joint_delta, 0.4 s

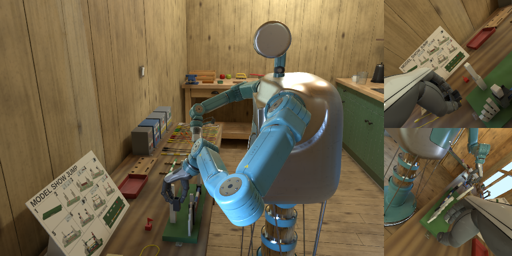R joints 64 69 -80 108 108 -56 -67, 370 -259 164, 0 0 -100, -4 100 0, 33, tips 15 23 124, 21 70 125, 4 71 125. L joints 46 55 -67 135 25 -81 70, 394 188 181, 0 -1 -100, -100 7 0, 17, tips 15 -29 124, 21 -60 126, 4 -61 125. Torso joints 364. Base. Camera 208 1074 725, 14 -94 -30, -99 -14 -1

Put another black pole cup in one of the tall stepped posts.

Rt500500500i500500500m500500500 L602318524461552304535485t502483495i499512496m500506498 B500500500
